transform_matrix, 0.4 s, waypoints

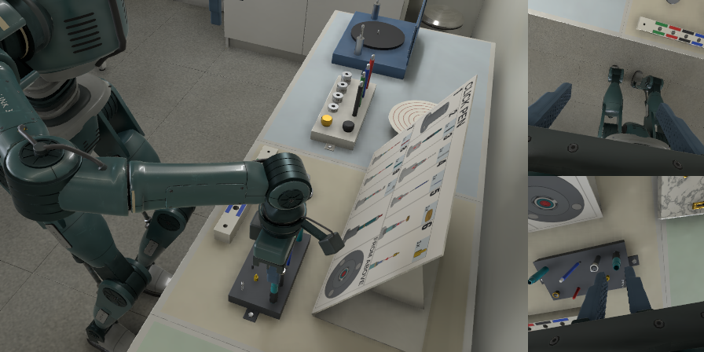R 575 -249 123, 0 1 -100, 0 -100 -1, 24. L 305 178 337, 0 0 -100, 0 -100 0, 110. Base. Camera 696 -703 803, -22 67 -70, 94 35 4
right matrix: 1.000 0.001 0.000 0.575 0.001 -1.000 0.011 -0.249 0.000 -0.011 -1.000 0.123; gripper: 0.024
left matrix: 1.000 0.002 0.001 0.305 0.002 -1.000 -0.001 0.178 0.001 0.001 -1.000 0.337; gripper: 0.110
base: 0.000 0.000 0.000

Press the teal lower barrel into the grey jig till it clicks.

right matrix: 1.000 0.000 0.005 0.576 0.000 -1.000 0.011 -0.248 0.005 -0.011 -1.000 0.121
left matrix: 1.000 0.002 0.000 0.305 0.002 -1.000 -0.002 0.178 0.000 0.002 -1.000 0.337
